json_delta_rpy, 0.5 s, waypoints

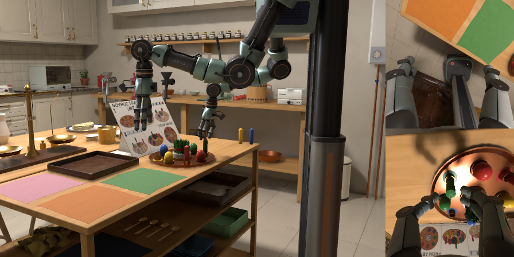R 338 -396 866, 14 -7 -99, 46 89 0, 41, tips 0 -30 146, 12 28 146, -12 28 147. L 511 175 1028, 0 0 -100, 0 -100 0, 126, tips 0 75 145, 12 -74 147, -12 -74 147. Base. Camera 246 1375 1226, 9 -98 -18, -100 -9 0

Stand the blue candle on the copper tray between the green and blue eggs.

{"right": {"position": {"x": -36.3, "y": -43.4, "z": 30.0}, "rotation": {"roll": 0.0, "pitch": 0.5, "yaw": -0.8}, "grip": 0.34, "thumb": {"thumb_x": 0.0, "thumb_y": -0.1, "thumb_z": 0.0}, "index": {"index_x": 0.0, "index_y": 0.1, "index_z": -0.1}, "middle": {"middle_x": 0.0, "middle_y": 0.2, "middle_z": 0.0}}, "left": {"position": {"x": -0.1, "y": 0.1, "z": 0.8}, "rotation": {"roll": -0.1, "pitch": -0.1, "yaw": 0.0}}, "base": {"forward": 0.4, "left": 0.4, "turn_left": 0.0}}
